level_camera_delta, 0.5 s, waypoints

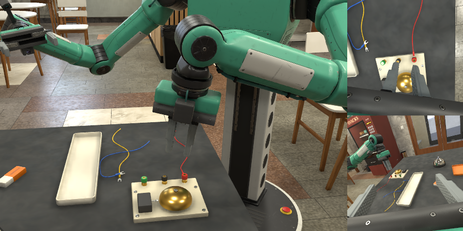R -367 183 888, 54 7 -84, -84 13 -53, 110. L 13 308 575, -14 99 10, 97 15 -18, 24. Camera 396, 0 39 92, 100 -1 0

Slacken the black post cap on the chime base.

R500500500500500500500 L473522491488518485500
